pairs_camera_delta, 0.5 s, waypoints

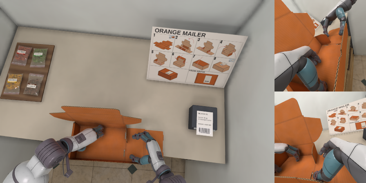R -11 260 929, -71 4 70, 19 -95 24, 68, tips 21 13 153, 30 102 155, 6 102 154. L -220 238 966, 0 29 96, -77 61 -18, 77, tips 21 -9 153, 30 -106 155, 6 -106 155. Base. Camera 1895, 0 -31 -95

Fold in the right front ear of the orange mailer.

R: position x=+81 y=+61 z=-21 rotation rx=+15.4 ry=+19.2 rz=+2.6 grip=+1 thumb thumb_x=+0 thumb_y=+0 thumb_z=+0 index index_x=+0 index_y=+0 index_z=+0 middle middle_x=+0 middle_y=+0 middle_z=+0 | L: position x=-1 y=+3 z=+10 rotation rx=+0.6 ry=+0.6 rz=-0.1 grip=-1 thumb thumb_x=+1 thumb_y=-2 thumb_z=+1 index index_x=+0 index_y=+0 index_z=+0 middle middle_x=+0 middle_y=+0 middle_z=+0 | base forward=+0 left=+0 turn_left=+0.0
